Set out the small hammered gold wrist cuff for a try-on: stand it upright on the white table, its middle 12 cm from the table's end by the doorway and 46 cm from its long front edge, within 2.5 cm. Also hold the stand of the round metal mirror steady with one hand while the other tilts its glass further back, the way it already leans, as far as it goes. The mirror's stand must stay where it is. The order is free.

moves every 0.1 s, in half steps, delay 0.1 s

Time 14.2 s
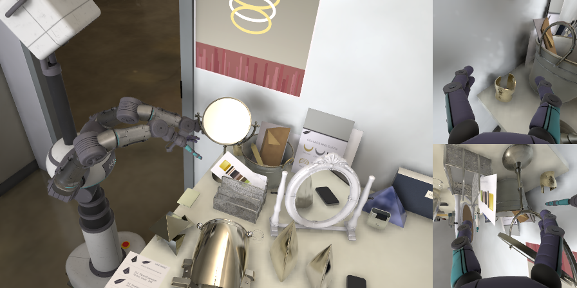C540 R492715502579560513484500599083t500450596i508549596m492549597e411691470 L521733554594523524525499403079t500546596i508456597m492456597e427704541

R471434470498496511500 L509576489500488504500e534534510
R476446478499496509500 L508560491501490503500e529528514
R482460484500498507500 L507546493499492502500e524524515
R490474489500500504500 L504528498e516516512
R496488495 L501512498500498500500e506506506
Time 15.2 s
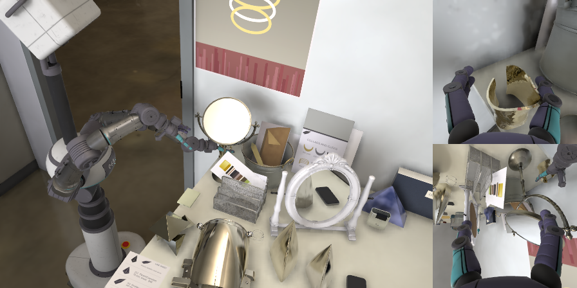C540 R485700495573567514482500598083t500450596i508549596m492549597e408690465 L523752551590526534535500406079t500546596i508456597m492456597e436713544

hold
L496506495t500496500i500504500m500504500
L492514490t500494500i500505500m500505500
L491516487i500505500m500505500e503504502
L492512490t500497500i500505500m500505500e505502508
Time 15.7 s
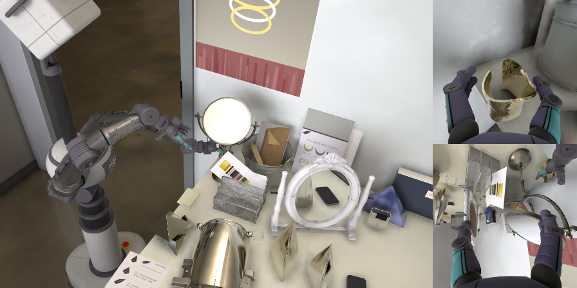C540 R485700495573567514482500598083t500450596i508549596m492549597e408690465 L522754550590526534535500406070t500541596i508460597m492460597e436714543

L496508495t500498500i500505500m500505500
Lt500498500i500505500m500505500
Lt500497500i500505500m500505500
Lt500497500i500505500m500505500
Lt500497500i500505500m500505500
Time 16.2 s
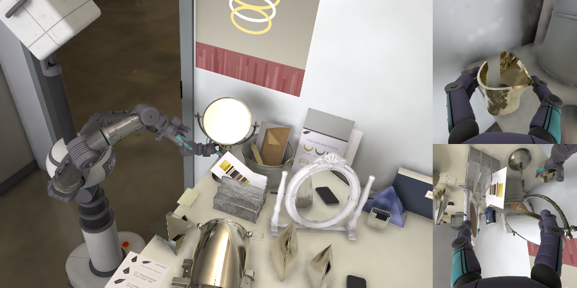C540 R485700496573567514482500598083t500450596i508549596m492549597e408691465 L521755549590526534535500406059t500537596i508467597m492467597e436714544

Lt500497500i500505500m500505500
Lt500496500i500505500m500505500
Lt500496500i500505500m500505500
Lt500496500i500505500m500505500
Lt500496500i500505500m500505500
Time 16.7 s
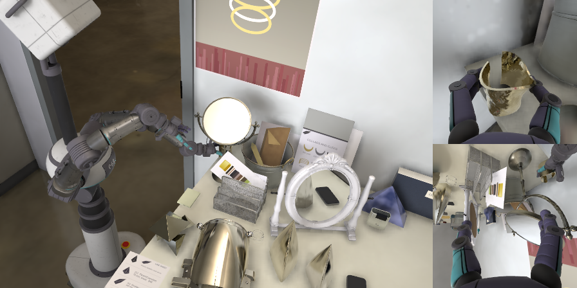C540 R485700495573567514482500598083t500450596i508549596m492549597e408691465 L521755549590526534535500406048t500533596i508474597m492473597e436714544

Lt500501500i500505500m500499500
Lt500497500i500501500m500502500
Lt500492500i500504500m500505500
Lt500486499i500507499m500509499
Li500509499m500510499
Lt500487498i500510498m500511498
Lm500512498
Lt500488499i500510498
L497496501
L490482496e492482505
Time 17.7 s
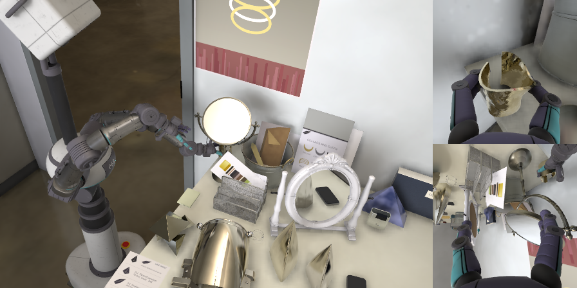C540 R485700495573567514482500598083t500450596i508549596m492549597e408691465 L521755549590526534535500406044t500531596i508476597m492474597e436714544

L480468490500502500500e485466512
L463462472500508500500e477454518
L451462450500516500500e472450522
L444474432500524500500e475458522
L442490419500530500500e476470511
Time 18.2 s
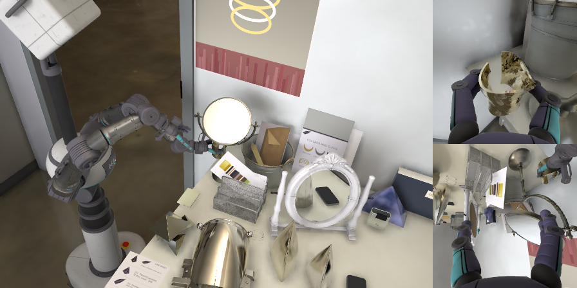C540 R485700495573567514482500598083t500450596i508549596m492549597e408691465 L512747541593526526527500404044t500531596i508476597m492474597e432705547

L441498413500534500500e481480507
L442498412500534500500e484484499
L444498413500534500500e484486492
L445498411500534500500e492494497
L450498410500534500500e496500495
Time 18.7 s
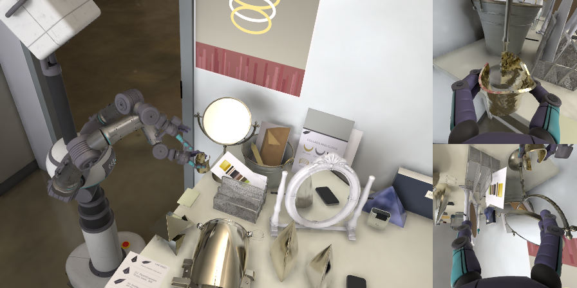C540 R485700496573567514482500598083t500450596i508549596m492549597e408691465 L497746516597526496496501400044t500531596i508477597m492474597e426699548

L457498407500534500500e499504487
L466500403500536500500e511514490
L480500405500538500500e517522487
L498498405499538502500e525534487
L513498404499536502500e531546484
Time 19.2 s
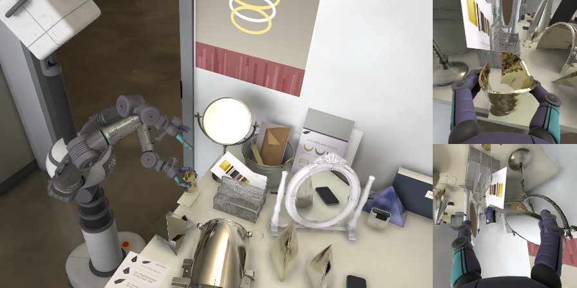C540 R485700496573567514482500598083t500450596i508549596m492549597e408691465 L488746489590526464463500407044t500531596i508477597m492474597e428702546

L529498412500534500500e534556479
L542500422500530500500e530564474
L545502432500526500500e523570467
L542504441500522500500e513572461
L530510453498518499500e503568462
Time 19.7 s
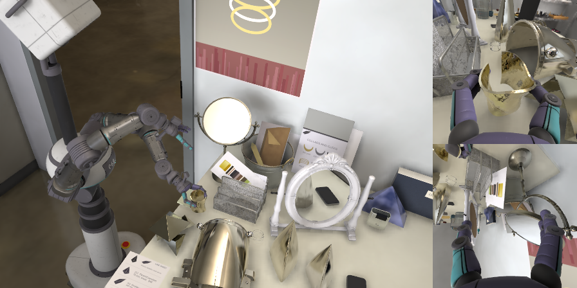C540 R485700495573567514482500598083t500450596i508549596m492549597e408691465 L497746467576527440438500422044t500531596i508477597m492474597e435717539

L520518465499514497500e505574473
L513526482499508497500e509564486
L509532496e506544494
L503526499e505528496
L500516500e504516498
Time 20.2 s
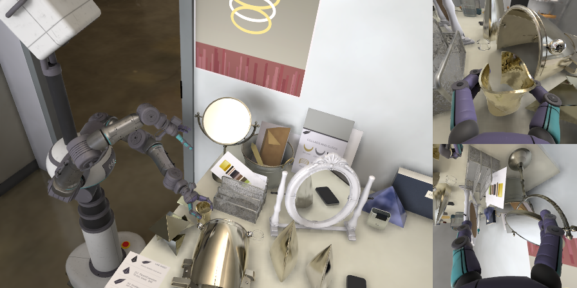C540 R485700496573567514482500598083t500450596i508549596m492549597e408691465 L501753460570526434431500427044t500531596i508477597m492474597e437734533

L500508500e501508498
Le500504500
hold
hold
L499498502t500489499i500508499m500509499
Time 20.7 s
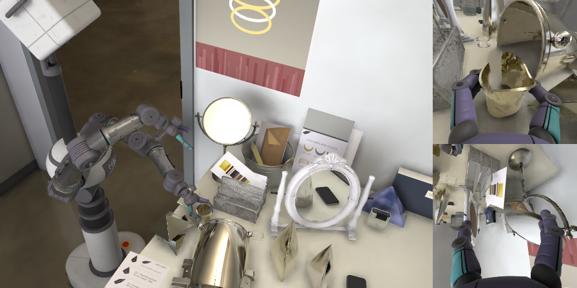C540 R485700495573567514482500598083t500450596i508549596m492549597e408691465 L501755460570526434431500427044t500531596i508477597m492474597e437737533

Lt500495500i500503500m500504500
L497498501t500501500i500499500m500499500
L496498502
Lt500501500
L498498503i500499500m500499500
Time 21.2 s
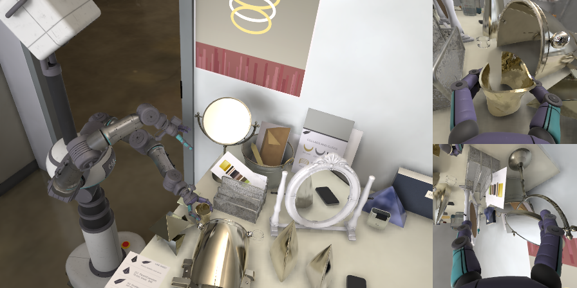C540 R485700495573567514482500598083t500450596i508549596m492549597e408691465 L501755461570526434431500427048t500533596i508475597m492473597e438736534

L489494510t500502500i500498500m500498500
L478488519t500506500i500493500m500493500
L464478534t500508500i500488500m500490500
L453470544t500509500i500486500m500489500
L452468543t500507500i500489500m500491500
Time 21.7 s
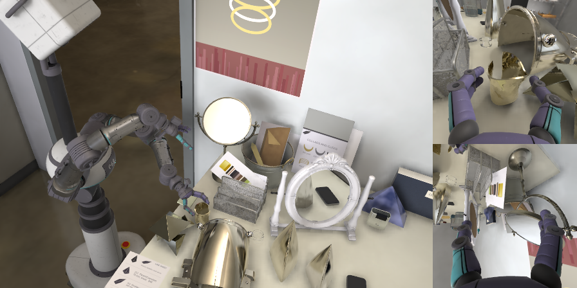C540 R485700495573567514482500598083t500450596i508549596m492549597e408691465 L495751467571525434432500427062t500539596i508466597m492465597e442731543

L457474539t500504500
L464480532t500501500
L473486523t500499500
L485492512
hold
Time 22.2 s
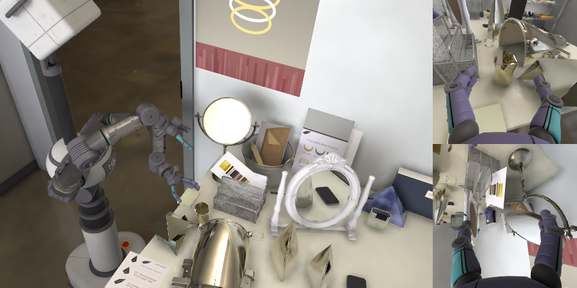C540 R485700496573567514482500598083t500450596i508549596m492549597e408691465 L485745475570525434431500427074t500544596i508458597m492458597e444722556

hold
hold
hold
hold
hold
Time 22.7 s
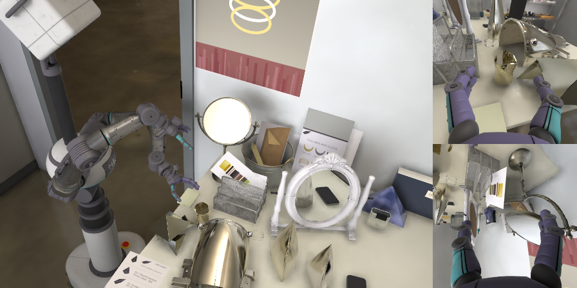C540 R485700496573567514482500598083t500450596i508549596m492549597e408691465 L485745475570526434431500427074t500543596i508458597m492458597e444722557

hold
hold
hold
hold
hold
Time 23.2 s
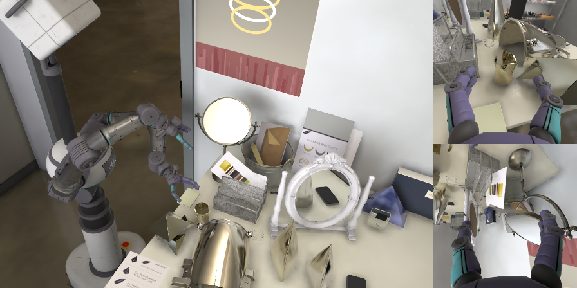C540 R485700496573567514482500598083t500450596i508549596m492549597e408691465 L485745475570526434431500427074t500543596i508458597m492458597e444722557

done
